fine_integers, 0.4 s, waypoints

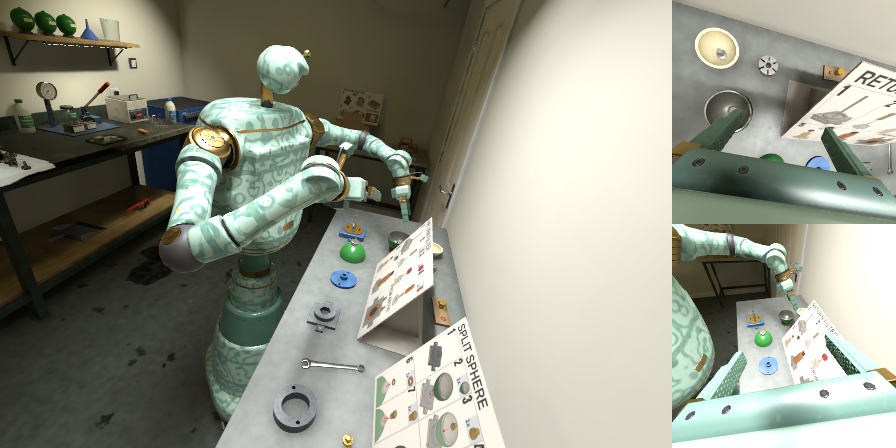R 409 -103 426, 2 90 -44, 96 10 25, 110. L 462 342 223, 41 -10 -91, 18 -97 19, 110. Base. Camera 688 -801 733, -37 80 -47, 87 48 14
40935,-10295,42576,-13579,-17756,-11267,11000,46227,34238,22265,29130,3221,6111,11000,0,0,0

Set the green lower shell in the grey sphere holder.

40933,-10290,42569,-13575,-17757,-11268,11000,44409,43209,13929,30953,6666,5694,11000,-8,-9,-2
